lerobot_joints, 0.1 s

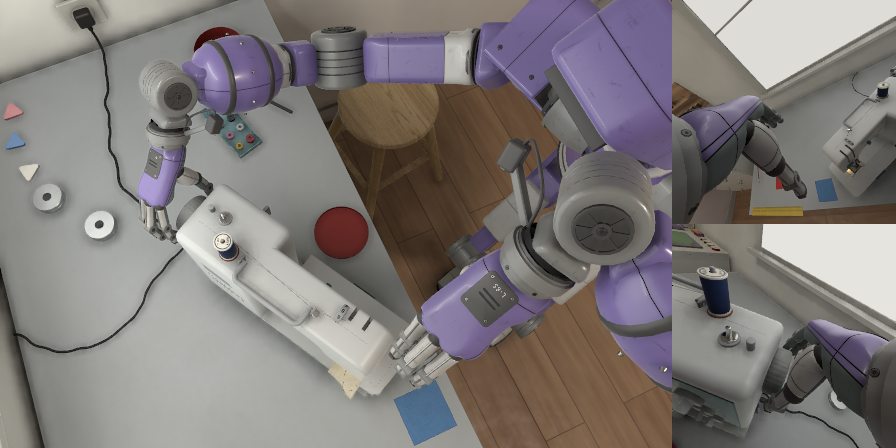R joints 85 50 -24 62 79 -82 -15, 606 -389 236, -9 30 -95, 96 27 -1, 84, tips 15 -2 124, 21 96 126, 4 96 125, -12 97 122. L joints 155 23 -77 93 91 -103 70, 467 19 540, 0 0 -100, -100 0 0, 96, tips 15 12 123, 21 -106 124, 4 -106 125, -13 -107 122. Torso joints 410. Camera 619 39 1144, -20 -27 -94, -79 61 -1
{"right_j1.pos": 84.6, "right_j2.pos": 50.2, "right_j3.pos": -23.6, "right_j4.pos": 61.6, "right_j5.pos": 78.9, "right_j6.pos": -82.3, "right_j7.pos": -14.7, "right_grip.pos": 87, "right_thumb_x.pos": 15.4, "right_thumb_y.pos": -2.5, "right_thumb_z.pos": 124.3, "right_index_x.pos": 20.9, "right_index_y.pos": 96.5, "right_index_z.pos": 125.6, "right_middle_x.pos": 4.1, "right_middle_y.pos": 96.5, "right_middle_z.pos": 125.2, "right_ring_x.pos": -12.4, "right_ring_y.pos": 96.9, "right_ring_z.pos": 121.6, "left_j1.pos": 155.1, "left_j2.pos": 23.0, "left_j3.pos": -77.2, "left_j4.pos": 92.8, "left_j5.pos": 90.9, "left_j6.pos": -102.9, "left_j7.pos": 70.0, "left_grip.pos": 100, "left_thumb_x.pos": 15.1, "left_thumb_y.pos": 12.0, "left_thumb_z.pos": 123.1, "left_index_x.pos": 21.1, "left_index_y.pos": -105.7, "left_index_z.pos": 124.2, "left_middle_x.pos": 4.0, "left_middle_y.pos": -106.2, "left_middle_z.pos": 125.3, "left_ring_x.pos": -12.5, "left_ring_y.pos": -106.9, "left_ring_z.pos": 121.5, "t1.pos": 410.4}

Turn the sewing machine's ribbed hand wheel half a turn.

{"right_j1.pos": 84.7, "right_j2.pos": 50.2, "right_j3.pos": -23.6, "right_j4.pos": 61.6, "right_j5.pos": 78.9, "right_j6.pos": -82.3, "right_j7.pos": -14.7, "right_grip.pos": 75, "right_thumb_x.pos": 15.4, "right_thumb_y.pos": 5.5, "right_thumb_z.pos": 124.3, "right_index_x.pos": 20.9, "right_index_y.pos": 90.0, "right_index_z.pos": 125.6, "right_middle_x.pos": 4.1, "right_middle_y.pos": 89.0, "right_middle_z.pos": 125.2, "right_ring_x.pos": -12.4, "right_ring_y.pos": 89.9, "right_ring_z.pos": 121.6, "left_j1.pos": 155.1, "left_j2.pos": 23.0, "left_j3.pos": -77.2, "left_j4.pos": 92.8, "left_j5.pos": 90.9, "left_j6.pos": -102.9, "left_j7.pos": 70.0, "left_grip.pos": 100, "left_thumb_x.pos": 15.1, "left_thumb_y.pos": 12.0, "left_thumb_z.pos": 123.1, "left_index_x.pos": 21.1, "left_index_y.pos": -105.7, "left_index_z.pos": 124.2, "left_middle_x.pos": 4.0, "left_middle_y.pos": -106.2, "left_middle_z.pos": 125.3, "left_ring_x.pos": -12.5, "left_ring_y.pos": -106.9, "left_ring_z.pos": 121.5, "t1.pos": 410.4}
